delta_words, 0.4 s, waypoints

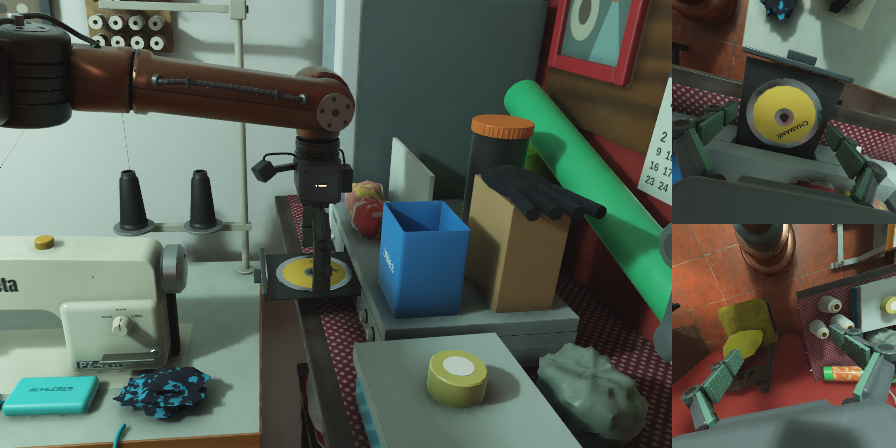R 137 110 78, 0 100 0, -18 0 98, 138. L -18 408 769, 0 100 0, -15 0 99, 138. Camera 464, 1 40 92, 100 -4 0

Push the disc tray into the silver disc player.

R right 0 L left 4 up 10 close 1
